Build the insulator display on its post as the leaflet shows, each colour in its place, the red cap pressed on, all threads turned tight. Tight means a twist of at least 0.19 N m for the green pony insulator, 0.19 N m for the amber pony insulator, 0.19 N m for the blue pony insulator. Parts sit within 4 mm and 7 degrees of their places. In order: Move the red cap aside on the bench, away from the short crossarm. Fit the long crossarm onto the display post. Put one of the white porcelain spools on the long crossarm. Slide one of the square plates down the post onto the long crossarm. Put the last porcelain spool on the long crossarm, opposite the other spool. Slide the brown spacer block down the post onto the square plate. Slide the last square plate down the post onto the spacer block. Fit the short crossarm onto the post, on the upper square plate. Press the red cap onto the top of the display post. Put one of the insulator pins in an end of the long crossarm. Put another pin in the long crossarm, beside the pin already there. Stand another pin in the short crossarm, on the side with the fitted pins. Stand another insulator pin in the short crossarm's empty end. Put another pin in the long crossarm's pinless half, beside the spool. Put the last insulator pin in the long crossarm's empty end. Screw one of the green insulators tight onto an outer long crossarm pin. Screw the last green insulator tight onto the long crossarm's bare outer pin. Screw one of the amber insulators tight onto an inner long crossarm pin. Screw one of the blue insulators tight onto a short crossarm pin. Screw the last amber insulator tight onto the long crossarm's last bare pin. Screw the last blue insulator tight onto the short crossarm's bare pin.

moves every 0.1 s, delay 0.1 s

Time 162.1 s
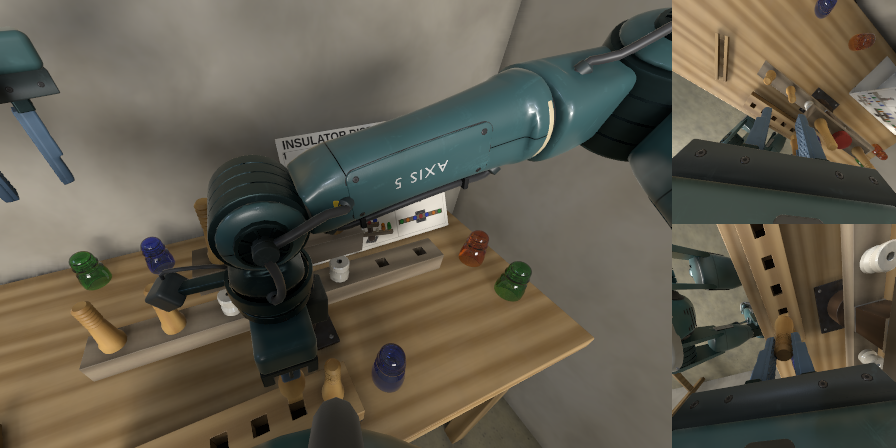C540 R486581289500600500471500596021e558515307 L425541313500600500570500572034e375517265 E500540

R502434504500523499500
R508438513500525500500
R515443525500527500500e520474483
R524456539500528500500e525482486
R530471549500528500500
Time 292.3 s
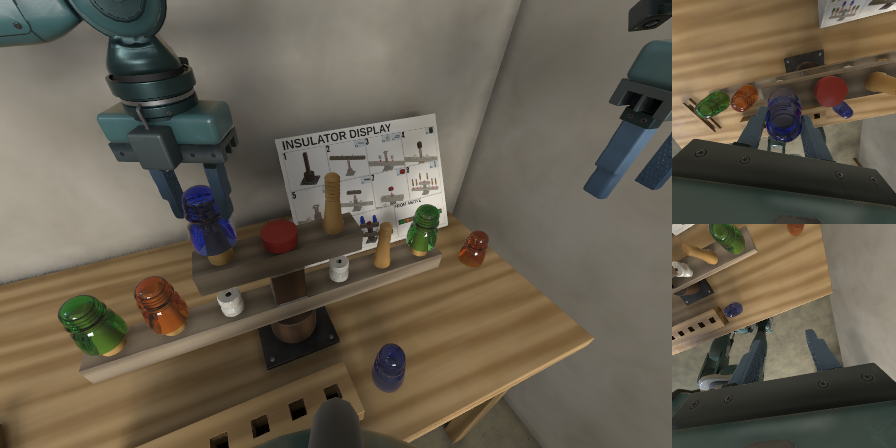C540 R575541314500600500597500524059e623510262 L459557322500600502599500485046e393507284 E500540

L499501500500556502500
L499501500500556502500
L499501500500556502500e500508504
L499500500500556502500
L500500500501557501500
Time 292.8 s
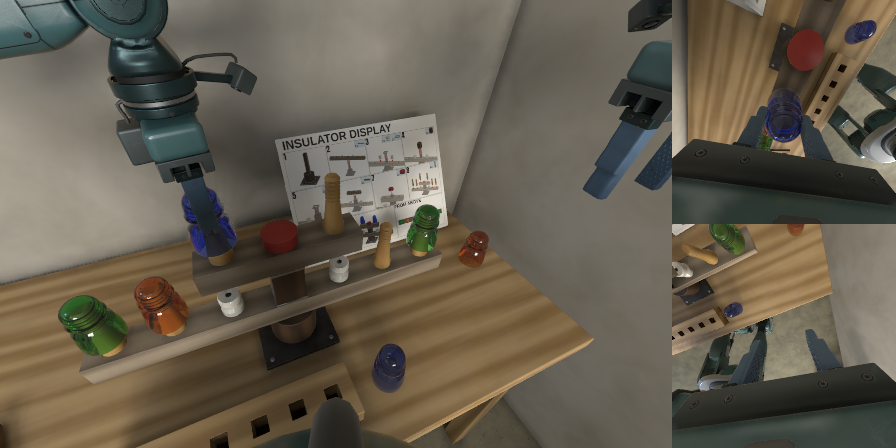C540 R575542314500600500597500524059e623510262 L459557322500600502541502409046e393511286 E500540

L499500499500557501500e499507503
L499500499500556501500
L499500499500556501500
L499500500500556502500e500506503
L499501500500556502500
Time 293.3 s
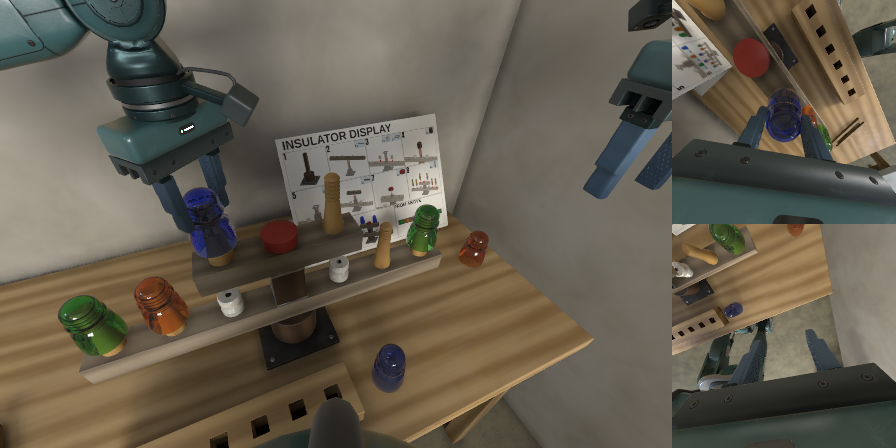C540 R575542314500600500597500524059e623510262 L459557322500600503445502417046e392516288 E500540

L499500499499556502500
L499501499499556502500e501505503
L498501500500557502500
L498501500500557502500
L498501500500556503500
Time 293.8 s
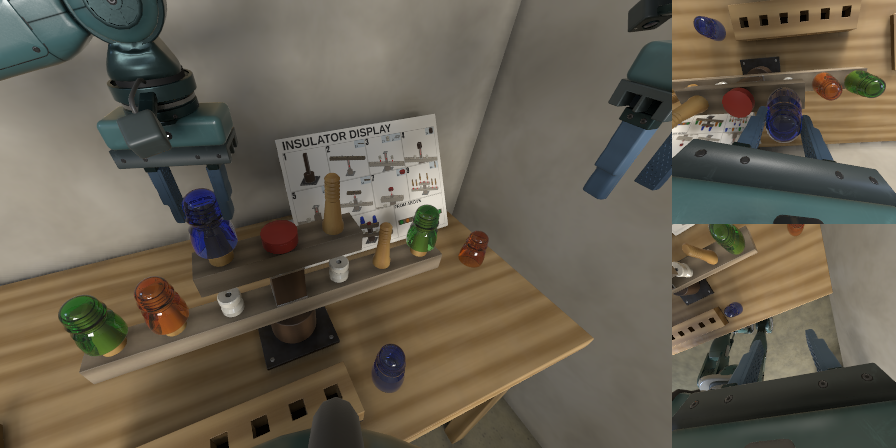C540 R575542314500600500597500524059e623510262 L459558322501600502400501502046e392520290 E500540

L498501500500556503500e502504503
L498501500500552503500
L498500500501534502500
L498500500
hold
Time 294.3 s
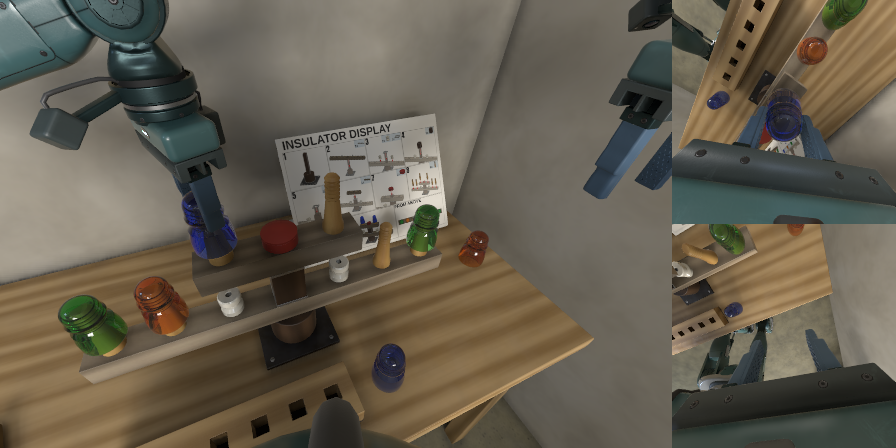C540 R575542314500600500597500524059e623510261 L459558322500600502432499573046e393523291 E500540

L498500500500500501500
hold
L499500500
L499500500500498501510
L499500500500493501500
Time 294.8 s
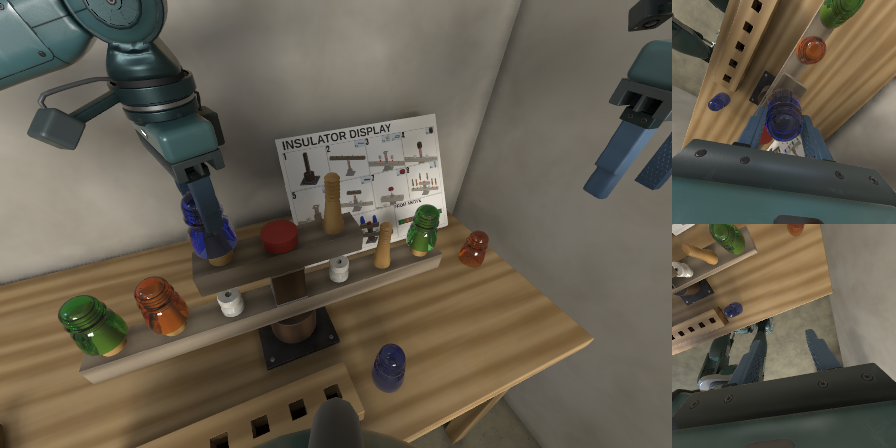C540 R575542314500600500597500524059e623510262 L459558322500600502432499574046e393523291 E500540

L499500500500485501500
L500500500501470500500
L501500500501456500500e500493498
L500500500500448500500
L500500500500446499500
